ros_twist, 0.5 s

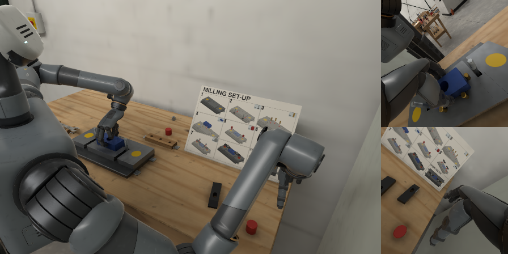R 593 -347 141, 1 0 -100, 91 42 0, 96, tips 17 -13 122, 29 106 123, 6 107 125, -18 107 121. L 346 325 66, 0 -1 -100, 93 36 0, 50, tips 16 -12 124, 26 -79 125, 6 -79 125, -14 -43 56. Base. Camera 46 -587 637, 55 68 -49, 78 -63 2

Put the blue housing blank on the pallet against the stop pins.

right_twist: {linear: {x: 0.000, y: 0.000, z: 0.000}, angular: {x: 0.00, y: 0.00, z: 0.00}}
right_gripper: {position: 0.096}
right_thumb: {thumb_x: 0.000, thumb_y: 0.000, thumb_z: 0.000}
right_index: {index_x: 0.000, index_y: 0.000, index_z: 0.000}
right_middle: {middle_x: 0.000, middle_y: 0.000, middle_z: 0.000}
right_ring: {ring_x: 0.000, ring_y: 0.000, ring_z: 0.000}
left_twist: {linear: {x: 0.003, y: 0.008, z: -0.001}, angular: {x: 0.00, y: 0.00, z: 0.00}}
left_gripper: {position: 0.035}
left_thumb: {thumb_x: 0.000, thumb_y: 0.000, thumb_z: 0.000}
left_index: {index_x: 0.000, index_y: 0.000, index_z: 0.000}
left_middle: {middle_x: 0.000, middle_y: 0.000, middle_z: 0.000}
left_ring: {ring_x: 0.000, ring_y: 0.000, ring_z: 0.000}
cmd_vel: {linear: {x: 0.000, y: 0.000}, angular: {z: 0.000}}
